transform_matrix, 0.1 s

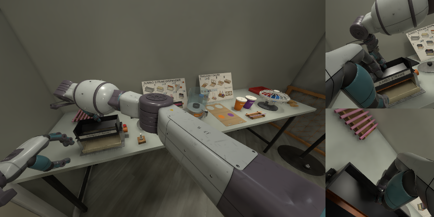R 884 227 149, -13 -30 -94, 99 1 -14, 0, tips 22 48 153, 29 66 155, 6 65 154. L 598 274 208, 48 -30 -82, -86 1 -51, 46, tips 21 -24 153, 30 -91 155, 6 -91 154. Base. Camera 230 -24 587, 81 -23 -54, -27 -96 0
right matrix: -0.055 0.990 -0.132 0.884 0.953 0.013 -0.303 0.227 -0.298 -0.143 -0.944 0.149; gripper: 0.000; thumb: 0.022 0.048 0.153; index: 0.029 0.066 0.155; middle: 0.006 0.065 0.154
left matrix: -0.162 -0.859 0.485 0.598 -0.953 0.010 -0.301 0.274 0.254 -0.511 -0.821 0.208; gripper: 0.046; thumb: 0.021 -0.024 0.153; index: 0.030 -0.091 0.155; middle: 0.006 -0.091 0.154
base: 0.000 0.000 0.000

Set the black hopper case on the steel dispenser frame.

right matrix: -0.057 0.989 -0.136 0.884 0.953 0.013 -0.304 0.226 -0.299 -0.147 -0.943 0.145; thumb: 0.026 0.084 0.135; index: 0.029 0.041 0.143; middle: 0.006 0.055 0.149
left gripper: 0.047
base: 0.000 0.000 -0.001
